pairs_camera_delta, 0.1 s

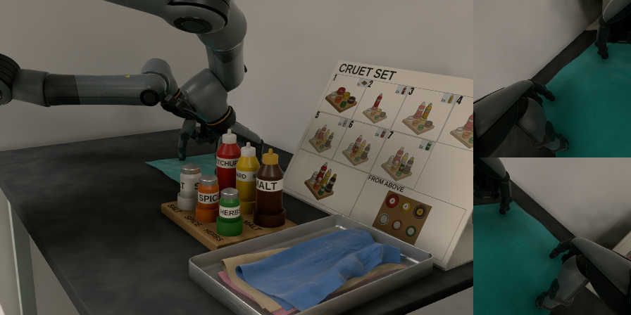R 6 38 1204, -1 96 28, 82 -16 56, 52, tips 16 -1 123, 28 93 125, 6 44 75, -13 40 67. L -91 -12 1363, -1 96 29, -88 13 -45, 52, tips 17 1 124, 28 -92 125, 6 -44 75, -13 -40 66. Base. Camera 390, 1 -96 -28

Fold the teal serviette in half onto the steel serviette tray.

R: position x=+0 y=+2 z=+1 rotation rx=-0.1 ry=+0.0 rz=+0.1 grip=-1 thumb thumb_x=+0 thumb_y=+1 thumb_z=+0 index index_x=+0 index_y=+0 index_z=+0 middle middle_x=+0 middle_y=+0 middle_z=+0 ring ring_x=+0 ring_y=+0 ring_z=+0 | L: position x=+0 y=+2 z=+1 grip=-1 thumb thumb_x=+0 thumb_y=+0 thumb_z=+0 index index_x=+0 index_y=+0 index_z=+0 middle middle_x=+0 middle_y=+0 middle_z=+0 ring ring_x=+0 ring_y=+0 ring_z=+0 | base forward=+0 left=+0 turn_left=+0.0
